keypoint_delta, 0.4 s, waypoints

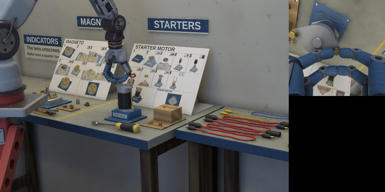R -124 423 1978, 2 99 10, -98 0 22, 7, tips 18 -11 131, 18 11 131, -18 5 129, -18 -5 129. Base. Camera 573, -1 24 97, 100 4 0

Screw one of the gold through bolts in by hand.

R504501498500500479529500500t500519485i500470476m500476480r500524480 B500500500
